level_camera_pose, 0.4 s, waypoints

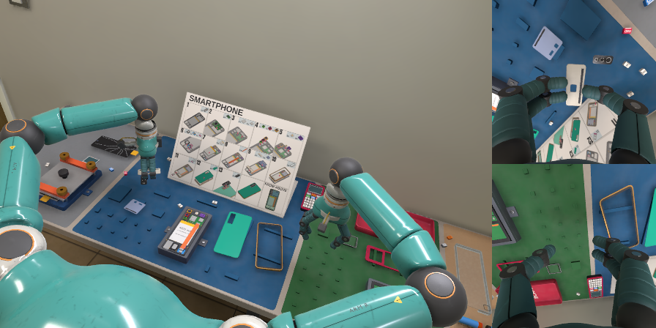R 268 753 603, -1 100 2, -90 -2 44, 56, tips 0 -37 145, 12 36 147, -12 36 147. L -230 786 850, -2 100 -1, -20 0 98, 19, tips 0 20 130, 12 -16 130, -12 -16 131. Base. Camera 881, 6 65 76, 100 -9 0
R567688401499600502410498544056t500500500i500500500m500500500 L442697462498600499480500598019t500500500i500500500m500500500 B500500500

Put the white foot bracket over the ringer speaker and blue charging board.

L450699446498600499419499559004t500497498i500503499m500503499
